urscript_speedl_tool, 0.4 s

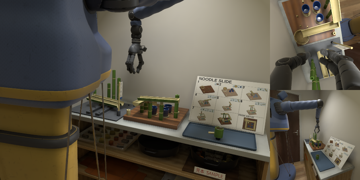R 10 259 1569, 0 100 -7, -68 -5 -73, 30, tips 0 -27 177, 15 25 178, -15 25 178. Base. Camera 1341, 1 24 97, 100 -3 0

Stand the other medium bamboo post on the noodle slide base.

speedl(in_tool([-0.235, 0.021, -0.040, 0.03, 0.04, -0.42]), a=5)
rq_move(205)
set_thumb([0.000, 0.000, 0.000])
set_index([0.000, 0.000, 0.000])
set_middle([0.000, 0.000, 0.000])
set_base([0.000, 0.000, 0.000])
